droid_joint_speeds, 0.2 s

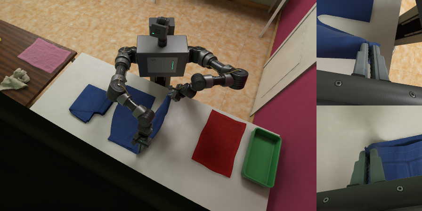R joints 107 7 -116 71 -72 -4 2, 702 -156 107, 43 -19 -89, -46 -89 -3, 5. L joints 113 30 -91 122 -52 41 -92, 350 54 224, -38 -44 -81, -87 46 16, 6. Torso joints 624. Base. Camera 973 -54 1272, -45 2 -89, 2 100 1

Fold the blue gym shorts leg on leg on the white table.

[0.14, 0.25, 0.08, 0.35, -0.06, -0.03, 0.07, 0.96, 0.04, -0.20, 0.18, -0.08, 0.07, 0.12, 0.34, 0.94, 0.000, 0.000, 0.000, 0.00]
